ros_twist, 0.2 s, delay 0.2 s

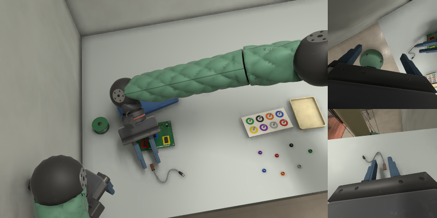R 753 -284 41, -62 51 -60, 64 77 0, 30. L 754 -76 184, 0 0 -100, 0 -100 0, 110. Camera 477 -31 883, 33 -43 -84, -86 -50 -9

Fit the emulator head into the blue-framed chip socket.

right_twist: {linear: {x: 0.003, y: 0.001, z: -0.052}, angular: {x: 0.01, y: 0.01, z: 0.00}}
right_gripper: {position: 0.022}
left_twist: {linear: {x: 0.000, y: 0.001, z: 0.000}, angular: {x: 0.00, y: 0.00, z: 0.00}}
left_gripper: {position: 0.110}
